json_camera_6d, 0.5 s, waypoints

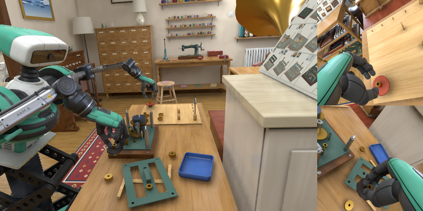R -138 119 647, 6 94 33, 96 -14 23, 4, tips 15 37 123, 24 54 125, 6 57 125, -10 43 56, -22 42 51. L -54 -54 1252, 5 94 32, -98 11 -15, 25, tips 15 -27 124, 24 -67 125, 6 -67 126, -10 -40 66, -21 -39 59. Base. Camera 435, -6 -94 -33
{"right": {"position": [-0.138, 0.119, 0.647], "rotation": [-0.267, -0.307, 0.914, 0.962, -0.142, 0.233], "gripper": 0.004, "thumb": [0.015, 0.037, 0.123], "index": [0.024, 0.054, 0.125], "middle": [0.006, 0.057, 0.125], "ring": [-0.010, 0.043, 0.056], "little": [-0.022, 0.042, 0.051]}, "left": {"position": [-0.054, -0.054, 1.252], "rotation": [0.175, 0.310, -0.934, -0.983, 0.105, -0.149], "gripper": 0.025, "thumb": [0.015, -0.027, 0.124], "index": [0.024, -0.067, 0.125], "middle": [0.006, -0.067, 0.126], "ring": [-0.010, -0.040, 0.066], "little": [-0.021, -0.039, 0.059]}, "base": [0.000, 0.000, 0.000]}

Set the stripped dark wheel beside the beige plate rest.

{"right": {"position": [-0.158, 0.196, 0.602], "rotation": [-0.266, -0.301, 0.916, 0.962, -0.139, 0.234], "gripper": 0.000, "thumb": [0.016, 0.050, 0.119], "index": [0.022, 0.047, 0.122], "middle": [0.006, 0.050, 0.122], "ring": [-0.010, 0.042, 0.056], "little": [-0.021, 0.041, 0.051]}, "left": {"position": [-0.053, -0.054, 1.252], "rotation": [0.176, 0.311, -0.934, -0.983, 0.107, -0.149], "gripper": 0.025, "thumb": [0.015, -0.026, 0.124], "index": [0.024, -0.067, 0.125], "middle": [0.007, -0.067, 0.126], "ring": [-0.010, -0.040, 0.066], "little": [-0.021, -0.039, 0.059]}, "base": [0.000, 0.000, 0.000]}
